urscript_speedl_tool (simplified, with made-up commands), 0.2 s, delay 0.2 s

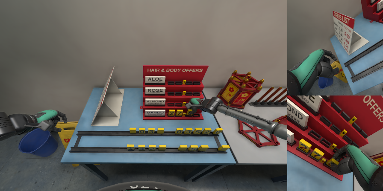R 298 602 444, -1 100 3, 0 -3 100, 7, tips 15 36 124, 24 59 125, 6 58 125, -10 43 56, -22 42 51. L -378 482 263, 0 100 0, 0 0 -100, 5, tips 15 -39 124, 21 -82 125, 6 -37 72, -10 -40 66, -22 -39 60. Base. Head 0 46. Camera 668, 0 72 69, 100 0 0

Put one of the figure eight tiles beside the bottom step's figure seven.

right: speedl(in_tool([0.001, -0.001, 0.009, -0.04, -0.03, -0.02]), a=5)
right: rq_move(255)
right: set_thumb([0.000, 0.000, 0.000])
right: set_index([0.000, 0.000, 0.000])
right: set_middle([0.000, 0.000, 0.000])
right: set_ring([0.000, 0.000, 0.000])
right: set_little([0.000, 0.000, 0.000])
left: speedl(in_tool([0.000, 0.000, 0.000, 0.00, 0.00, 0.00]), a=5)
left: rq_move(242)
left: set_thumb([0.000, 0.000, 0.000])
left: set_index([0.000, 0.000, 0.000])
left: set_middle([0.000, 0.000, 0.000])
left: set_ring([0.000, 0.000, 0.000])
left: set_little([0.000, 0.000, 0.000])
set_base([0.000, 0.000, 0.00])
set_head([0.00, 0.00])
